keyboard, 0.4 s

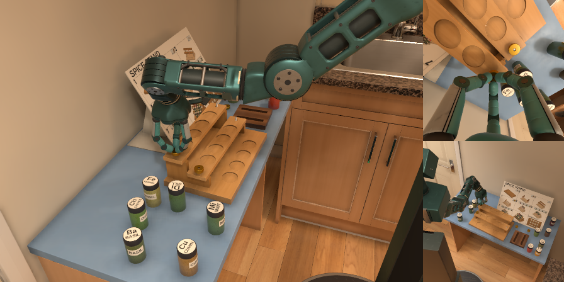R -111 550 766, -1 100 0, -16 0 -99, 8, tips 0 -12 152, 11 6 151, -11 6 151. Base. Camera 680, -2 57 82, 100 3 0

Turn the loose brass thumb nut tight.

> r10 q20 z4 thumb 0 -1 0 index 2 0 1
